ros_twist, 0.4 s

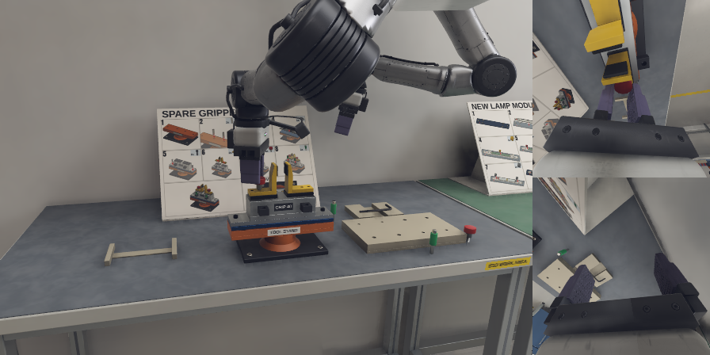R 189 -233 209, 23 0 -97, 0 -100 0, 94. L 362 157 164, 0 0 -100, -1 100 0, 23. Base. Camera 179 923 392, 19 -94 -28, -98 -20 0

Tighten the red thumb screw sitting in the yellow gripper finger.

right_twist: {linear: {x: 0.000, y: 0.000, z: 0.000}, angular: {x: 0.00, y: 0.00, z: 0.00}}
right_gripper: {position: 0.094}
left_twist: {linear: {x: -0.001, y: -0.009, z: 0.000}, angular: {x: 0.00, y: 0.00, z: -0.61}}
left_gripper: {position: 0.038}
cmd_vel: {linear: {x: 0.000, y: 0.000}, angular: {z: 0.000}}
